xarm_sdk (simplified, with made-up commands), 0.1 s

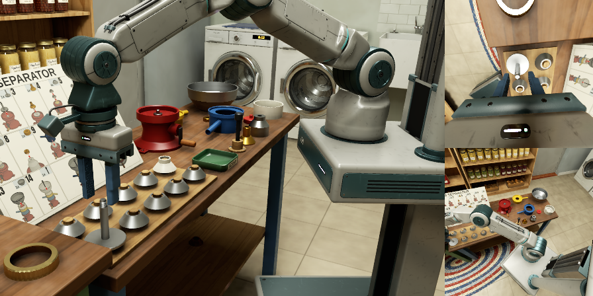R 606 357 114, 0 -1 -100, 88 -47 0, 40. Base. Camera 452 1053 451, -7 -94 -34, -100 6 3
arm.set_servo_cartesian([606.4, 357.1, 113.8, 179.7, 0.6, 62.1])
arm.set_gripper_position(311)
base.move(0.0, 0.0, 0.0)

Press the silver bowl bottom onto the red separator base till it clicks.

arm.set_servo_cartesian([604.5, 359.5, 86.3, 179.7, 0.6, 62.0])
